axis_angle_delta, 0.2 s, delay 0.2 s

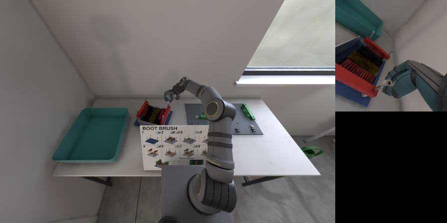R 621 151 157, 0 2 -100, 50 87 2, 13, tips 12 25 104, 20 50 105, 5 50 105. Base. Head 0 50. Camera 17 159 749, 64 0 -77, 0 -100 0

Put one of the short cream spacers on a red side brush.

position: 0.0 0.0 -1.0; rotation: -0.49 0.26 0.83 0.1; gripper: 0.0; thumb: 0.1 0.7 -0.2; index: -0.1 -0.6 -0.2; middle: 0.0 -0.1 0.0
base: 0.0 0.0 0.0
